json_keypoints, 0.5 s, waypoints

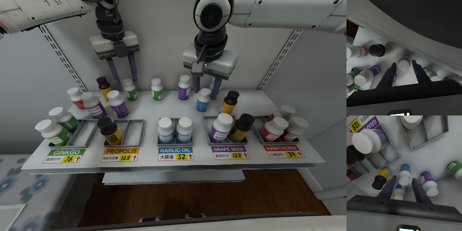R 494 -145 88, 29 -21 -93, 60 80 0, 56. L 583 161 89, 10 7 -99, 54 -84 0, 56. Base. Head -3 48. Camera 149 -5 351, 67 -4 -74, -6 -100 0
{"right": {"points": [459.9, -119.0, 200.3, 471.6, -174.7, 88.1, 517.2, -114.3, 88.4]}, "left": {"points": [570.3, 152.5, 207.8, 603.4, 128.9, 88.6, 562.3, 192.9, 88.8]}, "base": [0.0, 0.0, 0.000], "head": [-0.056, 0.838]}

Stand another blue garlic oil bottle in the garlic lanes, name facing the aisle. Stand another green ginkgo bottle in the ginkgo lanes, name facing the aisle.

{"right": {"points": [460.2, -118.1, 199.4, 483.9, -158.5, 87.5, 505.3, -130.0, 87.5]}, "left": {"points": [570.9, 153.9, 207.6, 593.0, 146.2, 88.6, 573.5, 176.6, 88.4]}, "base": [-0.2, 0.0, 0.000], "head": [-0.058, 0.837]}
